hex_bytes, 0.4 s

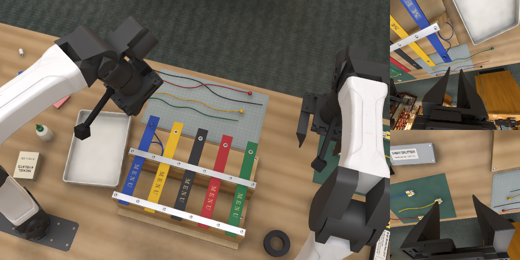R 288 801 307, 2 100 0, -96 2 27, 75. L -134 737 373, 25 95 21, -65 1 76, 22. Camera 917, 1 92 40, 100 -1 0

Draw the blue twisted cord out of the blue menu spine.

8008008008008008000007A66B490C81F7A0897B48
